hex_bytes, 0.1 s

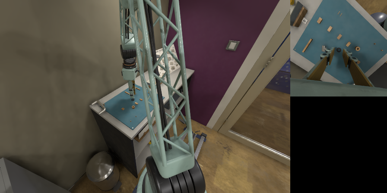R -100 551 709, 1 100 1, -12 2 -99, 39. Head -53 39. Camera 618, 0 63 77, 100 0 0

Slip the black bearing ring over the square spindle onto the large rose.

80280283E800800800C7D800800
